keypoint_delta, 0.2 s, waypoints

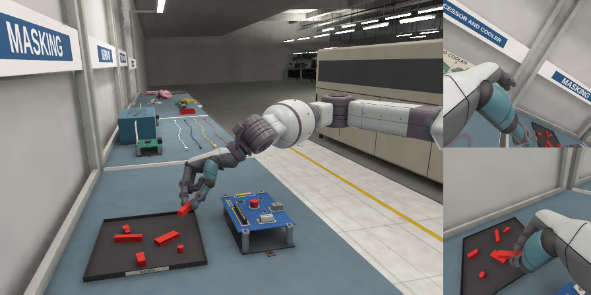R -93 351 780, -33 77 -55, -86 0 52, 0, tips 22 43 153, 24 72 155, 9 54 81. L 247 77 249, -59 34 73, 81 26 53, 119, tips 21 13 152, 30 -130 154, 6 -130 154. Base. Camera 434, -1 26 97, 100 3 0

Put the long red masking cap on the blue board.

R519490499525498490522498484t502512496i502489496m500501498 L500500500500500500500500500
